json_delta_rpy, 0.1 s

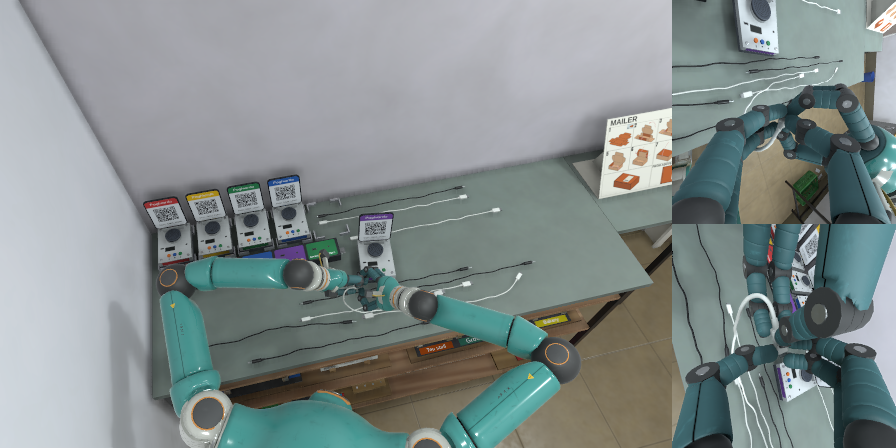R 496 -34 240, 45 70 -56, 77 1 64, 5, tips 0 -14 128, 12 9 131, -12 6 131. L 480 -22 257, 38 -52 -76, 9 -80 59, 0, tips 0 9 142, 12 -5 145, -12 -10 145. Base. Camera -144 -88 1388, 58 11 -80, 17 -99 -1

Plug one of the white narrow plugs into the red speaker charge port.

{"right": {"grip": 0.00}, "left": {"thumb": {"thumb_x": 0.0, "thumb_y": 0.1, "thumb_z": 1.2}}}
